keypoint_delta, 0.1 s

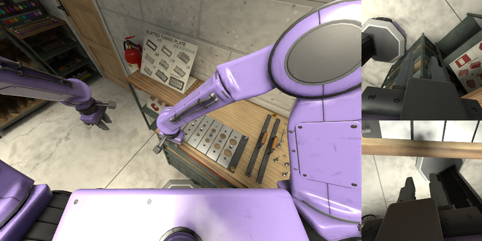R -36 548 213, 0 100 0, 93 -1 -37, 29. L -355 499 289, 0 100 -1, 4 1 100, 28. Base. Head 0 58. Camera 630, 0 85 53, 100 0 0

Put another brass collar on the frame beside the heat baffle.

R502497501 L500500500
